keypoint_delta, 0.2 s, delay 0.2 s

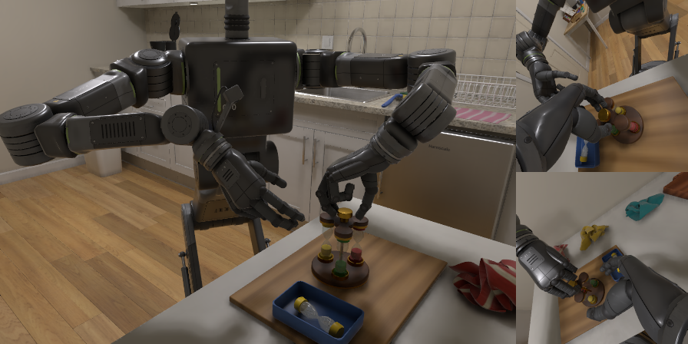R 53 287 624, 76 55 35, 20 31 -93, 80, tips 15 -1 124, 24 94 125, 7 94 125, -10 40 66, -22 39 60. L 166 316 643, 0 100 1, 91 0 -42, 32, tips 15 -24 124, 23 -71 125, 6 -71 125, -10 -40 61, -22 -40 55. Base. Camera 463, 0 35 94, 100 0 0

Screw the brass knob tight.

R500501500500498505501501496t500500500i500500500m500500500r500500500l500500500 L501500502502499547495500454t500500500i500500500m500500500r500501504l500501505 B500500500
